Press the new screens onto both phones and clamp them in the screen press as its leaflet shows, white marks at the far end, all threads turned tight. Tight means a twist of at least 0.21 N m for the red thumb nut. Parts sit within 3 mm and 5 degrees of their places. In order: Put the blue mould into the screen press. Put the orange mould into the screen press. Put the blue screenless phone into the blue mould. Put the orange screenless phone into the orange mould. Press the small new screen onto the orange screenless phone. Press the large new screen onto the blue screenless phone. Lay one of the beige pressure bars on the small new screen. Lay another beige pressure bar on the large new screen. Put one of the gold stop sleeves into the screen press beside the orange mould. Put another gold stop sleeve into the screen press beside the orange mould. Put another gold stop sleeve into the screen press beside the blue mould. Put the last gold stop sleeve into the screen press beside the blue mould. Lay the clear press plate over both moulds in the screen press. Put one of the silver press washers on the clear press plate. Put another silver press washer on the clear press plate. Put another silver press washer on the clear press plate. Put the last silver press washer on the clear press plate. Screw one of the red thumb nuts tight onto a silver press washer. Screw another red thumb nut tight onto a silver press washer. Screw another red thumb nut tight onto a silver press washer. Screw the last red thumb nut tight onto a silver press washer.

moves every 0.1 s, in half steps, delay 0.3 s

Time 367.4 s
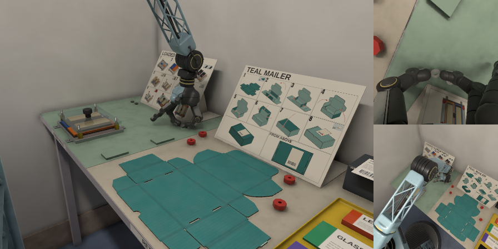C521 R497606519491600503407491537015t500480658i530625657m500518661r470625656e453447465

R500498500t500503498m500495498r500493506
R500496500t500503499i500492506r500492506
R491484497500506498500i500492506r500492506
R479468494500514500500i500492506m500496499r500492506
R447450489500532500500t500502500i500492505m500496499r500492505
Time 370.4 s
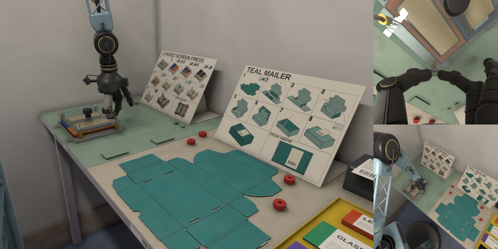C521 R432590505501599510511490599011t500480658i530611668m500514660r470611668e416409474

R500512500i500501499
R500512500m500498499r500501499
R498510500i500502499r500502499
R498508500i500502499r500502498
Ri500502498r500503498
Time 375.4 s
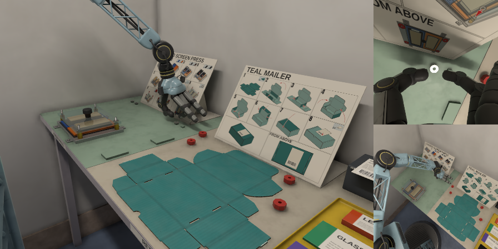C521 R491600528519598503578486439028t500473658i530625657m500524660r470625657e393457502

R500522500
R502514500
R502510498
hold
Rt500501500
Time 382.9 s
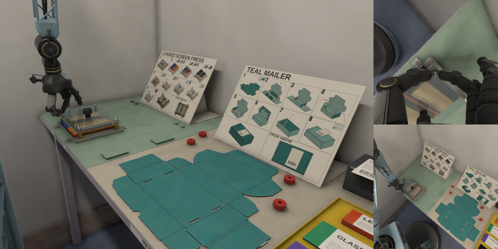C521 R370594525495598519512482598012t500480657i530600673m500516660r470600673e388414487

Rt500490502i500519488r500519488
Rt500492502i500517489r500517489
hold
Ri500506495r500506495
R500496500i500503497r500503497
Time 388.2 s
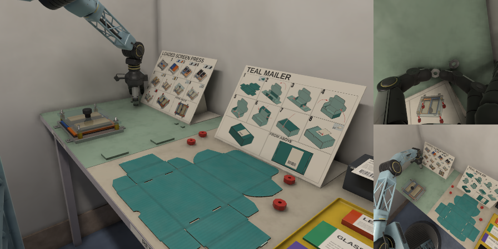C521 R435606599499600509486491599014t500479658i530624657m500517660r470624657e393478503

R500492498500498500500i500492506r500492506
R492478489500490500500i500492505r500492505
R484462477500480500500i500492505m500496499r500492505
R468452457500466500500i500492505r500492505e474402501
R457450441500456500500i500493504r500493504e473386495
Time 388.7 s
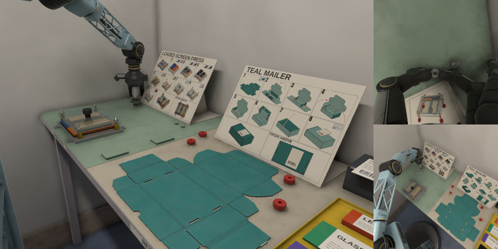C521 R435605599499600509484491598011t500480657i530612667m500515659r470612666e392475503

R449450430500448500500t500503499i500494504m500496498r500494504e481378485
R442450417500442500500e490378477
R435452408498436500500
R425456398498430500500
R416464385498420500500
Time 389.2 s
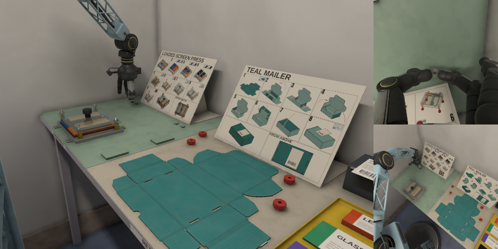C521 R425594586496599509451490587011t500480657i530602673m500514660r470602673e388446501

R413476379498414502500
R419488388498418502500
R436496414498434500500
R462500446498456500500
R481500475498478500500
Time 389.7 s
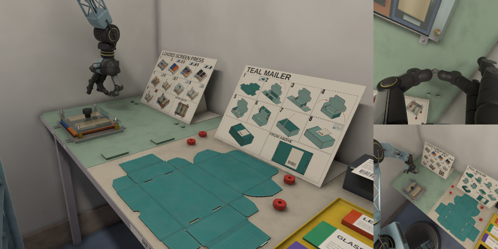C521 R403585555491599505406490532010t500481657i530600674m500514660r470601674e390420490

R496502491496492503500
hold
hold
hold
R499508494
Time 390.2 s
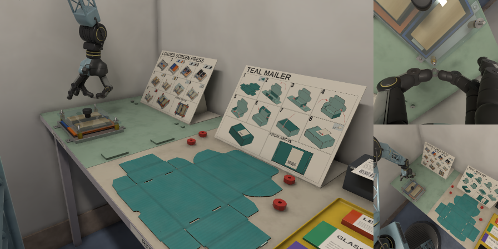C521 R398585548490599501401489511010t500481657i530600674m500514660r470600674e391417488

R498518490
R498524490
R499520496
R500518500
R501514504
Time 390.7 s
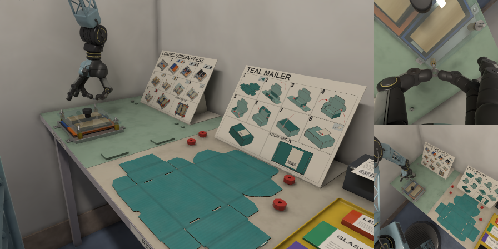C521 R398588546489599501401489512010t500481657i530600674m500514660r470600674e392419489

R501512504
R499508504
R498510502
R500510500
R502512498e495506505
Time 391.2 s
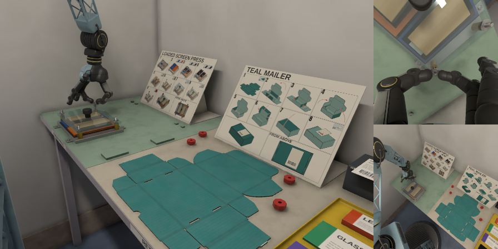C521 R398592547489599501401489512010t500481657i530600674m500514660r470600674e393422491

R500512498
R498510500
R500508500
hold
hold
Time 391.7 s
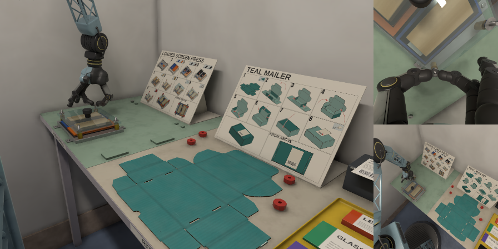C521 R398594547489599501401489512010t500481657i530600674m500515660r470600674e392424492

hold
Rt500502499
Rt500501500m500499500
Rt500499500m500501500
hold
Rt500498500m500502500
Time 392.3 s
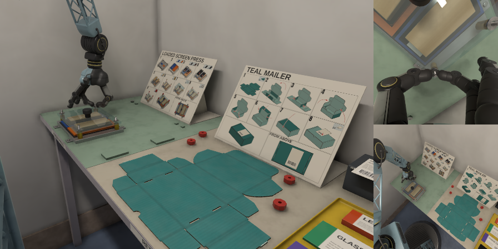C521 R398595547489599501401489512010t500481657i530600674m500515660r470600674e392424492

Rt500498500
Rt500496500m500504500
Rt500491501i500508495m500508500r500508495
Rt500490501i500515490r500516490
Rt500490502i500516489r500516489
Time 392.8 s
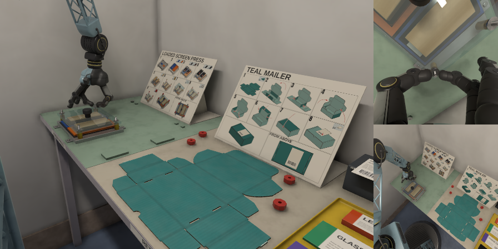C521 R398595547489599501401489512014t500479657i530600674m500517660r470600674e392424492

Rt500493501i500515489r500515489
Ri500510492m500501500r500510492
Ri500507494r500507494
R500492500500502500500t500499501i500505496r500504497
R500480500500510500500
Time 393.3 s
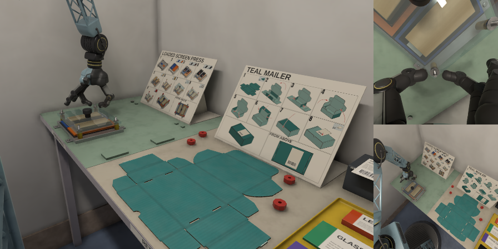C521 R398595547489599501401489512031t500470657i530618662m500524660r470619662e392424492

R505470503500534500500t500503501r500501499
R507468507498562500500t500505500
R513478514496590501500
R513492518496608503500r500504497
R518500521496614503500r500503497e448508513
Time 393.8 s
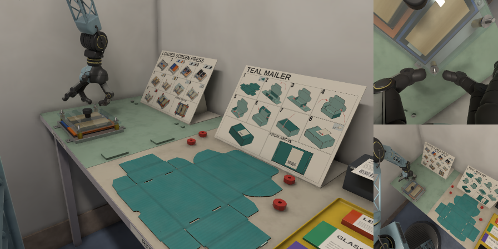C521 R399590548490599503406489533031t500470658i530625657m500524660r470622659e389420491

R521500525496614503500r500504497e442514516
R519500529498610502500e440518517
R520500533499606504500e442522516
R521500537501600504500
R522500541500594502500
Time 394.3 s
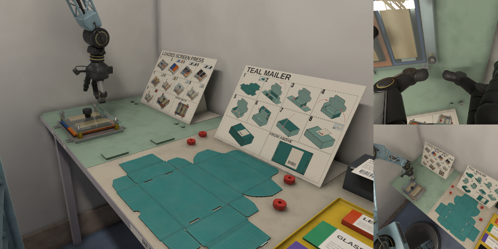C521 R403589553493599508466490594028t500473658i530625657m500524660r470625657e376422494

R522500543500592502500
R523500547500588502500
R523500549502584502500
R523502551502580502500
R523502551502578502500e446566518
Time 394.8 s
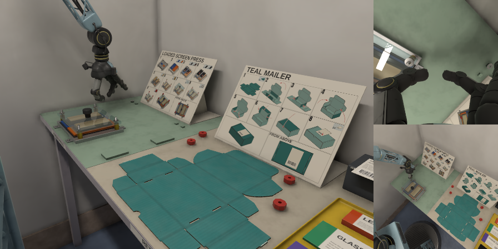C521 R408588563498599512550491586028t500473658i530625657m500524660r470624658e362431498

R524500553502574502500e448572517
R522500555504572499500
R524500557504570499500
R526502556504568499500
R524500557504566499500
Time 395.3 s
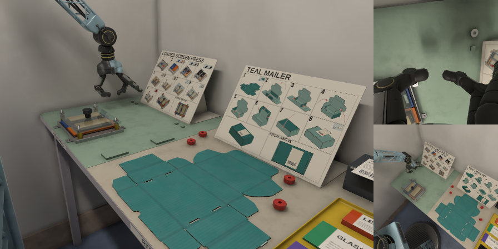C521 R414588576505599511593492535028t500473658i530625657m500524660r470624658e350447503

R522500557504566499500
R524502557504564499500
R526504556502562500500e528580509
R524504557502562500500
R522510553504558499500
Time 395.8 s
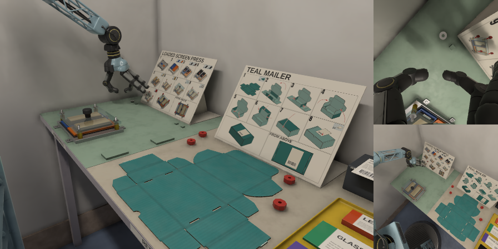C521 R421589592512599508595491470028t500473658i530625657m500524660r470624658e351465505

R521522547504552499500
R519536539504546499500
R514540532504540499500
R508536521502526500500
R504528509502512500500
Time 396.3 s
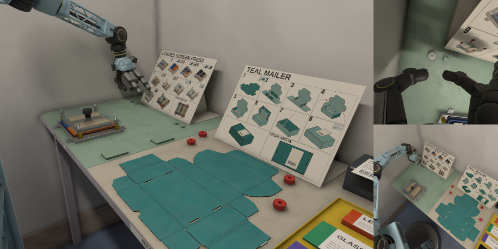C521 R426592603515599503573491432028t500473658i530625657m500524660r470624658e365485506

R503516504
hold
hold
hold
R502508500
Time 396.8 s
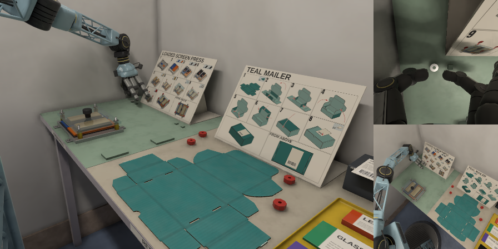C521 R428599607517599501561491421028t500473658i530625657m500524660r470624658e373494505

R502516500
R502524500
R500524502
R500522502
R500518500
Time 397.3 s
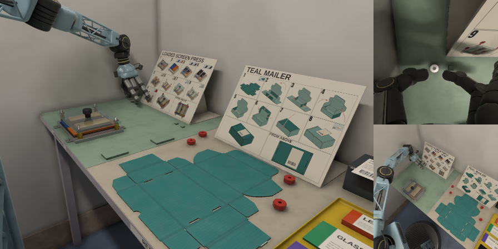C521 R428601607516599502561491421028t500473658i530625657m500524660r470624658e375496504

R502516500
R500512500
hold
hold
hold
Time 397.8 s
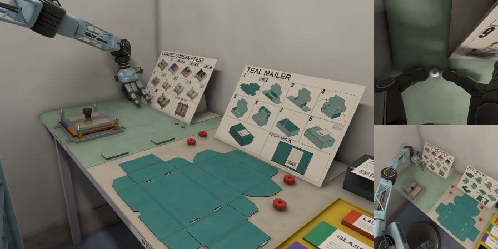C521 R428606607517599502561491421028t500473658i530625657m500524660r470624658e379501503

hold
Rt500502500m500498500
Rt500505500m500495500
hold
Rt500504500m500495500
Rt500503500m500495500
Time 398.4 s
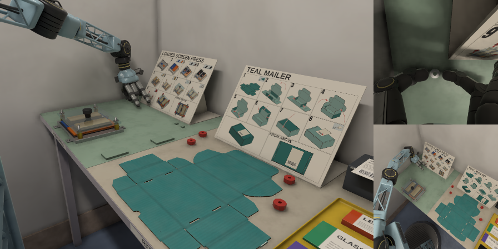C521 R429606607516599502561491421025t500474658i530625657m500523660r470624658e379501503

Rt500503500m500495500
Rt500499499m500499499
Rt500501498i500497503m500497498r500499501
Ri500493506m500496497r500495505
R500498500t500503498i500493506m500495498r500492507
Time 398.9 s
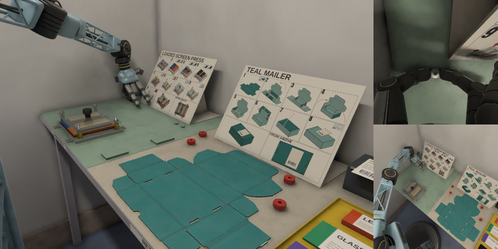C521 R429606607516599502561491421017t500478658i530625657m500518660r470624658e379501503

R500492498500498500500t500503499i500492506m500496499r500491507
R499480492500490500500i500492506r500492506
R495466483500482500500i500492506
R493460471500472500500t500503500i500492505m500497500r500494504e420426516
R491462461498464500500i500492505m500497499r500494504e423422510
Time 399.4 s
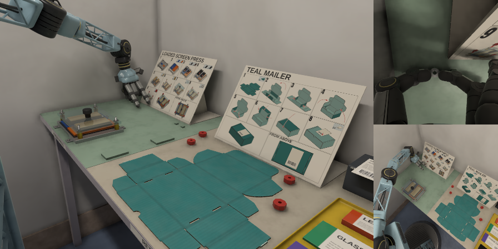C521 R429604606516599503564491424012t500479657i530614665m500515659r470613666e376498504

R494464456498458500500i500493504e432428506
R492466455498458500500t500503499i500493504m500495498r500496503e443426502
R491464451498456500500
R488464443496450499500
R489462437496444499500i500498501r500502499
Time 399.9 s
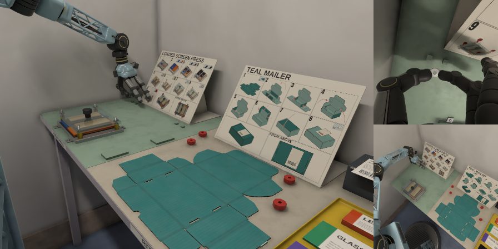C521 R427595598514599507584492446011t500480658i530604672m500515660r470607670e358478506

R486462435496442499500
R488464431496440501500r500504497
R487472429496438501500e497412482
R487476427496436499500
R485480426496436499500r500498501
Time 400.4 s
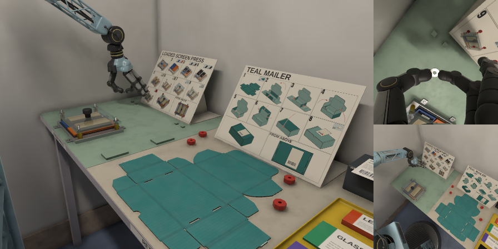C521 R424586582510599511599491491011t500480658i530601674m500515660r470608670e351454504

R486484423496434499500e550402475
R488492421496432499500r500496502e586398468
R488496421498430498500r500496502e593406465
R486498419498426498500
R483498414496424499500r500496502
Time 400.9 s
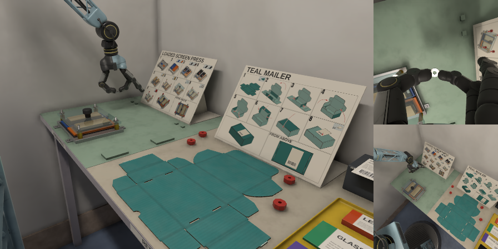C521 R420582563505599513588490547011t500480658i530600674m500515660r470607670e360430498

R482498412496422499500
R483500407498420498500r500496502
R485500403498416498500
R484500399498412498500
R481500394497406496500
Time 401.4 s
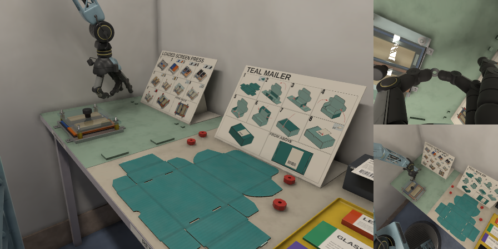C521 R415582539498599512532489594011t500480658i530600674m500515660r470601673e381413488

R480500386499400496500
R476500378500394498500
R477500374500390498500
R477502372502388498500
R476500376502390498500
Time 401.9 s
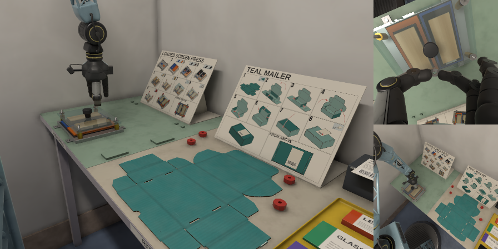C521 R410582513493599508457490589011t500480658i530600674m500515660r470600674e403403475

R479502394502402500500
R484506420500420500500
R492514453500450500500
R496520478500478500500
R499516492498494500500
